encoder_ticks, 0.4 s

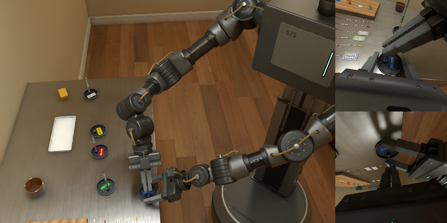R joints 49 28 -33 67 -67 -23 44, 683 -217 944, 41 49 -77, -77 64 0, 5. L joints 54 -17 -78 29 -9 -6 -127, 674 -224 900, 56 -67 -49, -77 -64 0, 66. Torso joints 843. Camera 1123 257 1961, -53 -46 -71, -65 76 -1
2605,2364,1669,2812,1284,1791,2554,5,2663,1850,1164,2381,1948,1983,600,66,843

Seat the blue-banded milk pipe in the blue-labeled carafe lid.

2607,2365,1669,2817,1278,1788,2561,0,2663,1848,1163,2375,1949,1986,600,58,843
